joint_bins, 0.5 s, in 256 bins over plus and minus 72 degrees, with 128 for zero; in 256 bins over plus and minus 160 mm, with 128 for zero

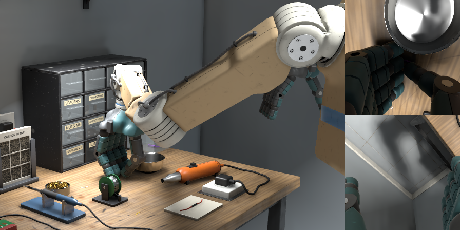R joints 68 -6 54 7 -115 -65, 644 3 170, 0 0 -100, 0 100 0, 156, tips 0 -96 181, 43 93 184, 14 93 184, -14 93 184, -43 93 184. L joints 26 47 73 41 -97 44, 540 559 29, 7 6 -100, -65 -75 -9, 0, tips 0 16 180, 43 -8 183, 14 -8 183, -14 -8 183, -43 -8 183. Torso joints 474. Camera -1039 670 556, 96 -16 -23, -16 -99 2

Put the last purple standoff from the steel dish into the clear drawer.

128 128 128 128 128 128 255 128 128 128 128 128 128 128 128 128 128 128 128 128 128 128 129 131 131 131 124 130 0 128 128 128 128 128 128 128 128 128 128 128 128 128 128 128 128
